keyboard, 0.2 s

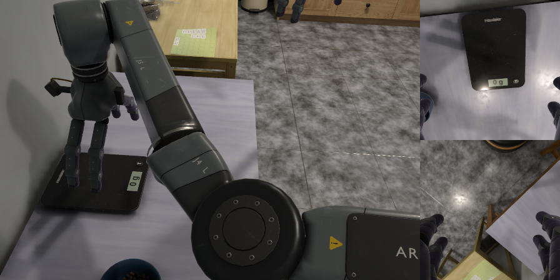R 259 342 893, 0 100 0, -75 0 -66, 151, tips 22 -87 176, 22 87 176, -22 87 176, -22 -87 176. L -196 524 551, 1 100 -1, 18 1 98, 151, tips 22 108 163, 22 -108 163, -22 -108 163, -22 108 163. Camera 662, 2 67 75, 100 -3 0

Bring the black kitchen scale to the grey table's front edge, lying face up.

L> a10 f40 w14 q4
